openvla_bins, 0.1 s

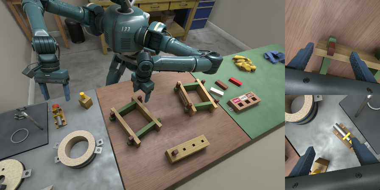R -362 10 572, -7 89 45, -100 -5 -4, 76. L -8 -1 694, -8 62 78, 67 61 -42, 76. Base. Camera 634, 8 -62 -78

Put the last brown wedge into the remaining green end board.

128 128 128 128 128 128 176 130 128 122 130 115 110 180 128 128 128
